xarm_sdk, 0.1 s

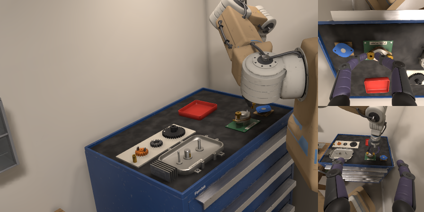R 314 56 325, 57 65 -50, 76 -66 0, 126, tips 0 -74 146, 0 74 147. L 485 213 87, 0 1 -100, -76 65 0, 15, tips 0 15 146, 0 -16 146. Base. Camera -777 462 634, 92 6 -39, 3 -99 -10
right.set_servo_cartesian([313.7, 56.2, 324.8, -179.8, -60.1, 48.9])
right.set_gripper_position(850)
right.move_thumb(0.0, -74.4, 146.1)
right.move_index(0.0, 73.6, 146.7)
left.set_servo_cartesian([484.8, 213.4, 86.7, 179.8, 0.3, -130.8])
left.set_gripper_position(100)
left.move_thumb(0.0, 15.5, 145.5)
left.move_index(0.0, -15.9, 145.9)
base.move(0.0, 0.0, 0.0)

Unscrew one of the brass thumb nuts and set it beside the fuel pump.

right.set_servo_cartesian([313.7, 56.2, 324.5, -179.8, -60.0, 48.9])
left.set_servo_cartesian([475.3, 205.0, 85.4, 180.1, 0.0, -156.8])
left.set_gripper_position(4)
left.move_thumb(0.0, 3.2, 140.1)
left.move_index(0.0, 2.1, 138.0)
base.move(0.0, 0.3, 0.0)
